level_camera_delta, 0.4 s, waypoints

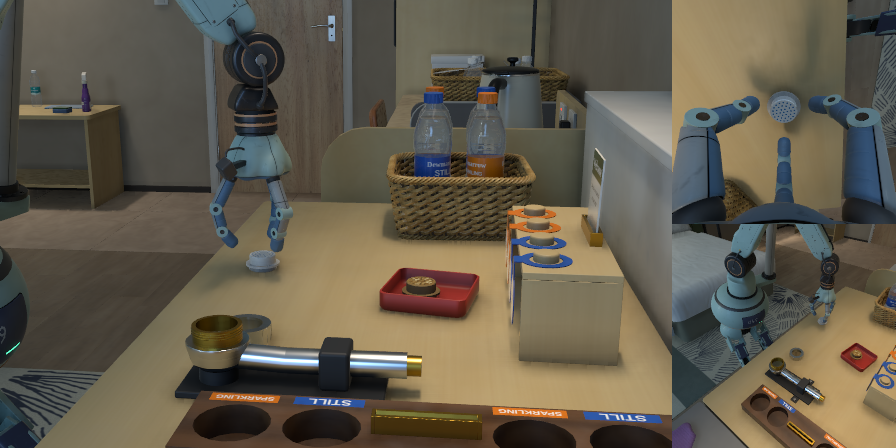R -112 330 1189, 1 100 -1, -62 1 79, 63, tips 0 -40 146, 34 20 146, -34 20 147. Base. Camera 1179, 0 25 97, 100 1 0

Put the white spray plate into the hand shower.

R501511501500498501491t500505500i496498500m504497500 B499500500
